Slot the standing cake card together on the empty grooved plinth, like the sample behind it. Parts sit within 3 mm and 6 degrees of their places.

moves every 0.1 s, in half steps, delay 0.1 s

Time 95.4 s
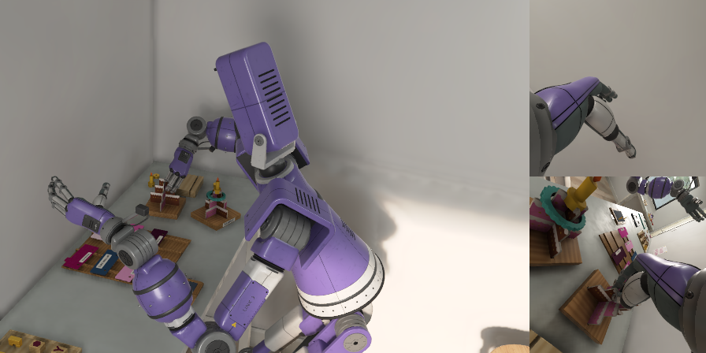C528 R444770731457590498499498400000t513541623i522553624m504552625r490543556e532729743 L409688581467483593591522536096t515512623i521394624m504394625r487393622e492761535

hold
R500504500
Rt501525489
R500504500500502498500
R500504498500506498500
R500504498500508500500
R500504498500510500500
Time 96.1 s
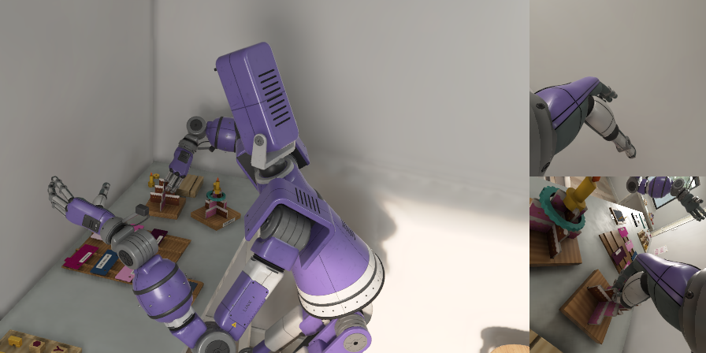C528 R444770730458591499497498400000t513540624i522553624m504552625r490543556e532729743 L409688581467483593591522536096t515512623i521394624m504394625r487393622e492761535

R500504498498508500500
R500504498498508500500
R499502498500506500500
R499502498500504500500
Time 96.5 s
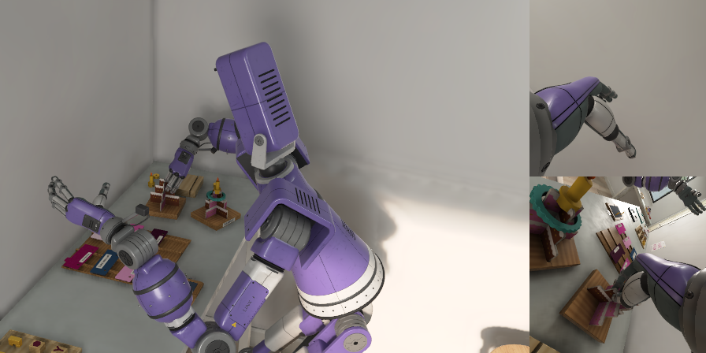C528 R444770730458591501491497400000t513540624i522553624m504552625r490543556e534730742 L409688581467483593591522536096t515512623i521394624m504394625r487393622e492761535

R500502500500498500500
R500502502500490500500
R500502502500490500500
hold
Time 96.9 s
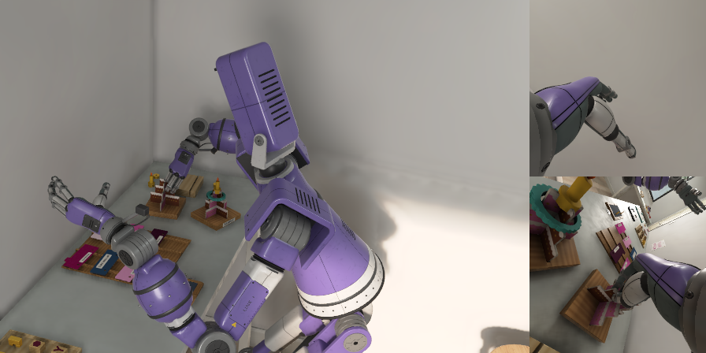C528 R444770730458591501494498400000t513540624i522553624m504552625r490543556e533730742 L409688581467483593591522536096t515512623i521394624m504394625r487393622e492761535

hold
hold
R500504500
hold
R500504500500502498500
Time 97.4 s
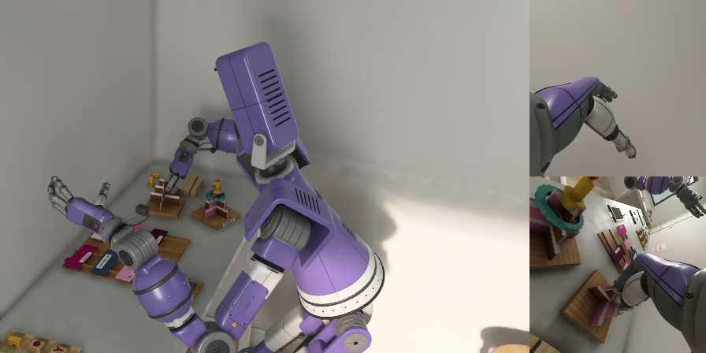C528 R444771730458591500494497400000t513540624i522553624m504552625r490543556e533730742 L409688581467483593591522536096t515512623i521394624m504394625r487393622e492761535

R499502498500504498500
R499502498500506500500
R500504498500508500500
R500504498500506500500
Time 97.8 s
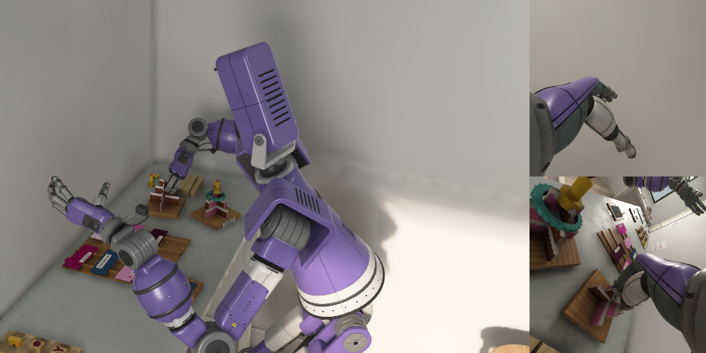C528 R444771730458591501492498400000t513540624i522553624m504552625r490543556e534730742 L409688581467483593591522536096t515512623i521394624m504394625r487393622e492761535

R499502498500504500500
R498502500500504500500
R498502500500504500500
R500502500500498500500
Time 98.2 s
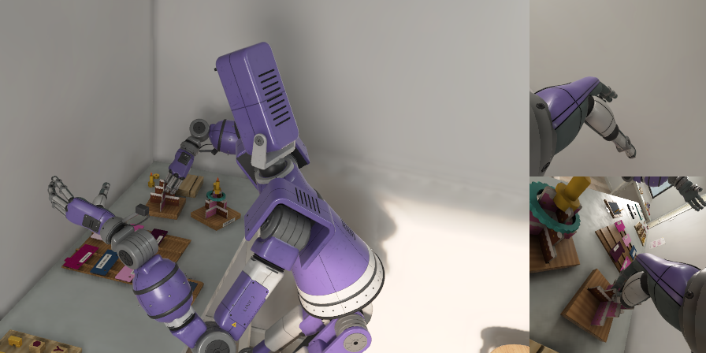C528 R444771730458591503488498401000t512540624i522553624m504552625r490543556e535731742 L409688581467483593591522536096t515512623i521394624m504394625r487393622e492761535

R500504502500490500500
R500504502500490500500
hold
hold
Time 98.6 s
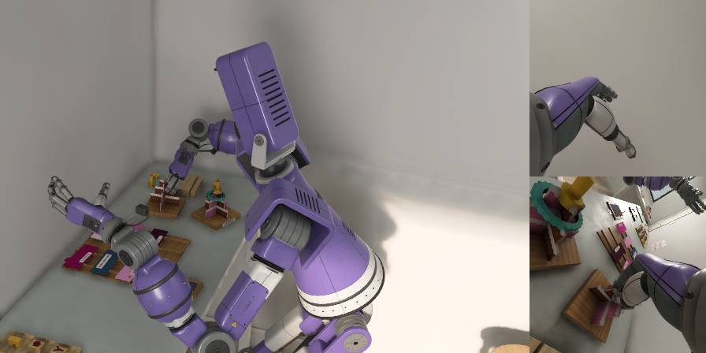C528 R444771730458591501492498400000t512540624i522553624m504552625r490543556e534731742 L409688581467483593591522536096t515512623i521394624m504394625r487393622e492761535

R498504500
R498508500498500500500
R498512500496502499500
R498512500
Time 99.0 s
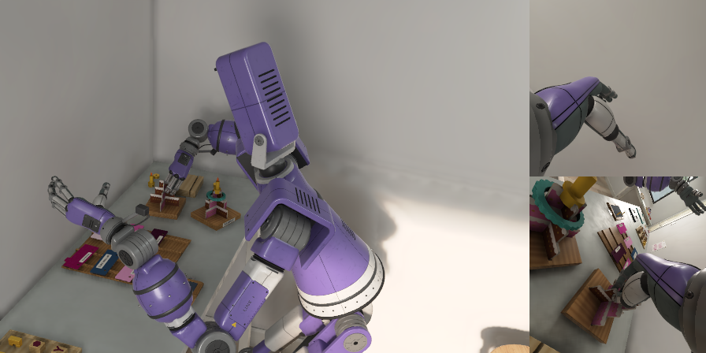C528 R444772730458591500492497400000t512540624i522553624m504552625r490543556e534731742 L409688581467483593591522536096t515512623i521394624m504394625r487393622e492761535

Rt502525488i499489495m501486492
hold
hold
Rt500513495i499494498m499493497
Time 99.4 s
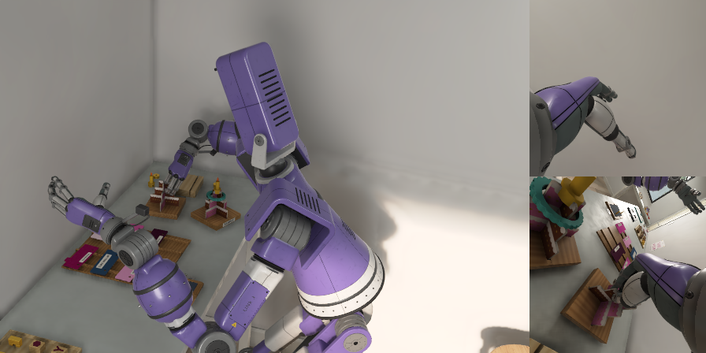C528 R443772730457590500491496400000t513540624i523552624m507552625r490543556e534731742 L409688581467483593591522536096t515512623i521394624m504394625r487393622e492761535

Rt499500500i499500500m498499500
R502508500t499499500i499501500m499501500
Rt500499500i500502500m499502500
Rt501499500i500502500m499502500
Rt501498500i500503500m499503500
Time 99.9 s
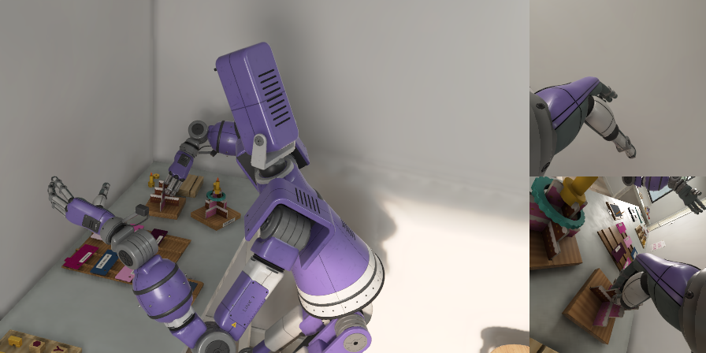C528 R444773730458591500491496400002t512537624i522554625m505554625r490543556e534731742 L409688581467483593591522536096t515512623i521394624m504394625r487393622e492761535

Rt502494500i500507500m500508500r500498504
Rm501507500r500497506
Rt502496500i501504501m502505500r500497507
Rt501499500r500499506
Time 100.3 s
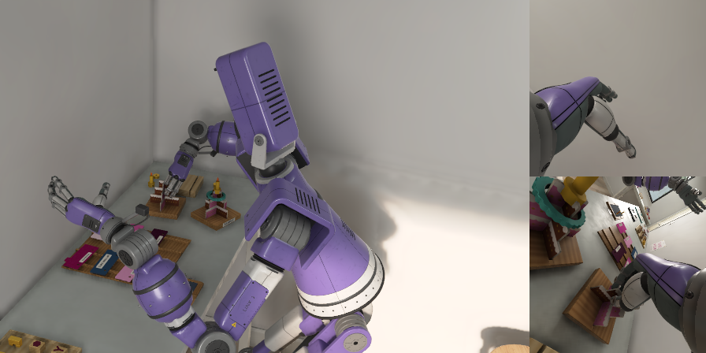C528 R444773730458591500491496400013t513533624i523560624m505561625r490541559e534731742 L409688581467483593591522536096t515512623i521394624m504394625r487393622e492761535

R500492500t501494501i501506501m501506500r500500502
R500480500t501489500i500511500m500511500r500500503
R500460498t501484500i500516500m500515500
R500442500t500483500i500517500m500517500
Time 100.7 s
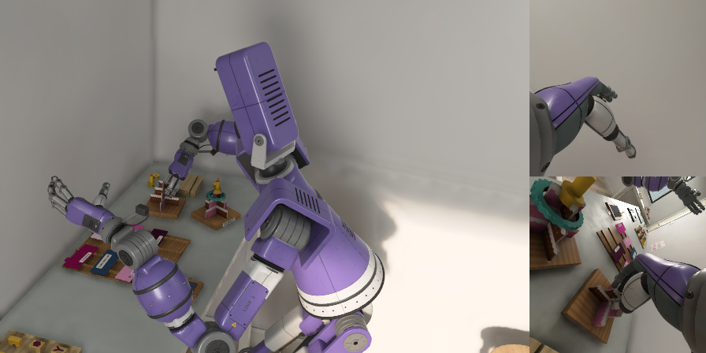C528 R444771730458591500491496400026t515527625i524567626m506567625r490540564e534731742 L409688581467483593591522536096t515512623i521394624m504394625r487393622e492761535

R516436512497512495500t500482500i500518500m500517500
R538444530493530488500t500487500m500513500
R560460548490544481500
R572480559489550479500e553512484
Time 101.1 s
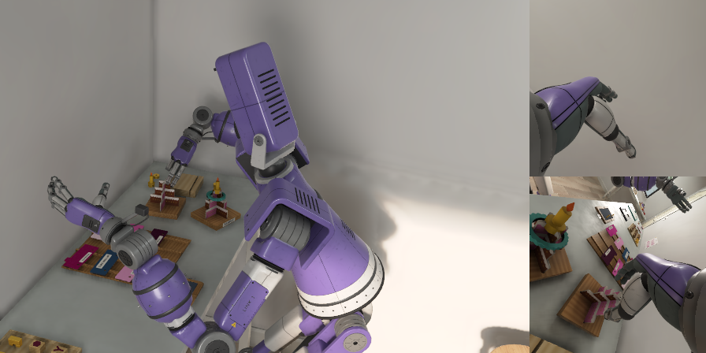C528 R447759733462592502481494402068t515506624i524589626m506588626r490540566e536730742 L409688581467483593591522536096t515512623i521394624m504394625r487393622e492761535

R577494564487552476500e556508483
R581500565487552476500
R579514565487552476500
R573534561489552477500
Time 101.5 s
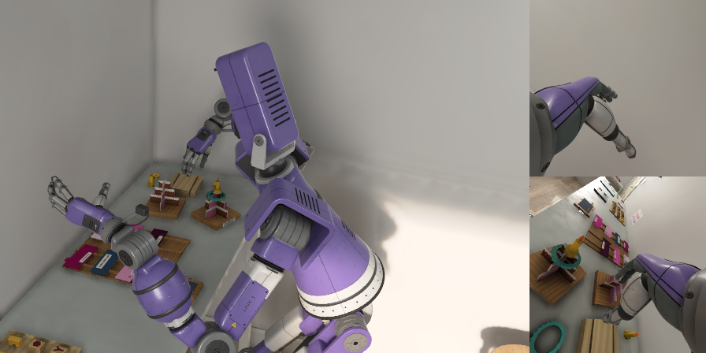C528 R464756746478598505445492417073t515503624i523590626m506591626r490540566e548733738 L409688581467483593591522536096t515512623i521394624m504394625r487393622e492761535

R558554549491546479500
R539566534492536484500
R524566520495526486500
R512556509496518491500
